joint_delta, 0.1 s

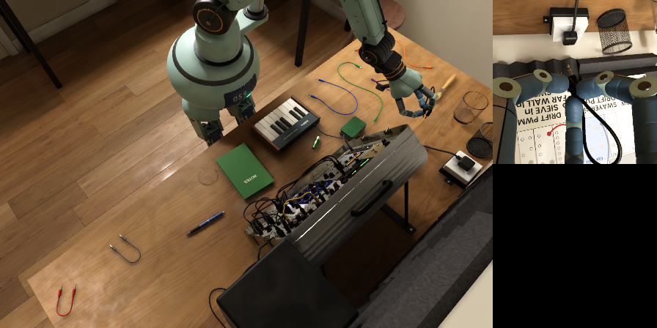R joints -29 33 111 21 -22 -66, 573 295 203, 72 28 -64, 13 85 51, 9, tips 0 -16 139, 10 5 132, -10 5 132. Torso joints 292. Base. Camera 765 -545 1099, -39 31 -87, 66 75 -3

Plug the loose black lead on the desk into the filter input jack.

R471475560562382618491t500503498i493498495m508498495 B500500500
